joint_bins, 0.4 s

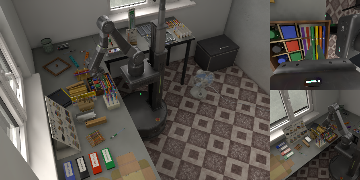R joints -5 40 108 3 55 94, 357 -32 79, -40 1 -92, -92 2 40, 15. Torso joints 415. Base. Camera 735 1463 1514, -28 -63 -72, -90 43 -2

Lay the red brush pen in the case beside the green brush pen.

140 122 126 100 120 80 35 128 128 128 128
